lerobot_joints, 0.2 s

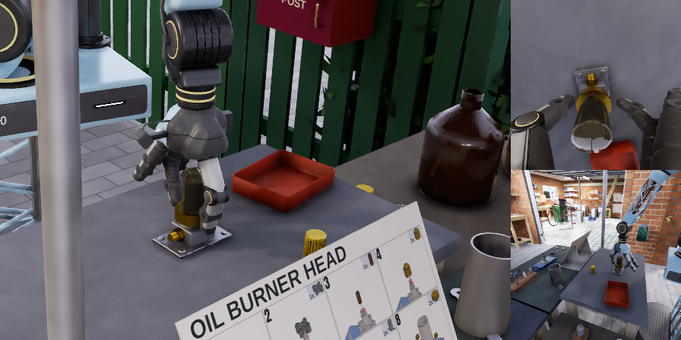R joints -55 22 -37 137 29 28 172, 461 163 60, 0 0 -100, -100 -3 0, 75, tips 0 -50 176, 30 122 160, 0 48 178, -30 118 163. Torso joints 486. Camera 1458 -407 688, -74 51 -44, 54 84 7
{"j1.pos": -55.0, "j2.pos": 22.2, "j3.pos": -37.0, "j4.pos": 136.8, "j5.pos": 29.4, "j6.pos": 28.0, "j7.pos": 171.9, "grip.pos": 49, "thumb_x.pos": 0.0, "thumb_y.pos": -50.2, "thumb_z.pos": 175.9, "index_x.pos": 30.3, "index_y.pos": 121.6, "index_z.pos": 159.7, "middle_x.pos": 0.0, "middle_y.pos": 47.7, "middle_z.pos": 178.2, "ring_x.pos": -30.3, "ring_y.pos": 118.0, "ring_z.pos": 162.8, "t1.pos": 486.4}

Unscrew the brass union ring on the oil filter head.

{"j1.pos": -56.8, "j2.pos": 22.7, "j3.pos": -39.0, "j4.pos": 136.6, "j5.pos": 30.8, "j6.pos": 28.6, "j7.pos": 170.6, "grip.pos": 40, "thumb_x.pos": 0.0, "thumb_y.pos": -41.0, "thumb_z.pos": 175.9, "index_x.pos": 30.3, "index_y.pos": 124.9, "index_z.pos": 156.5, "middle_x.pos": 0.0, "middle_y.pos": 39.0, "middle_z.pos": 178.2, "ring_x.pos": -30.3, "ring_y.pos": 124.4, "ring_z.pos": 156.5, "t1.pos": 486.3}
